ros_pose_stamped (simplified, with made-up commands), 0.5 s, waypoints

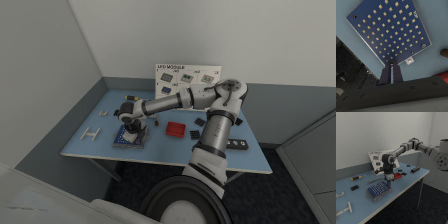R 488 257 40, 2 0 -100, 99 -16 1, 8. Base. Camera 247 24 578, 66 20 -72, 29 -96 0
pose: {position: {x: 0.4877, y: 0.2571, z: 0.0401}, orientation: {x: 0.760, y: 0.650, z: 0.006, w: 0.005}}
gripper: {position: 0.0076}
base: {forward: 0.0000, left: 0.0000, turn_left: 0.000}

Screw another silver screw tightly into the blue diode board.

pose: {position: {x: 0.4872, y: 0.2570, z: 0.0432}, orientation: {x: 0.759, y: 0.651, z: 0.005, w: 0.005}}
gripper: {position: 0.0176}
base: {forward: -0.0004, left: -0.0002, turn_left: 0.000}
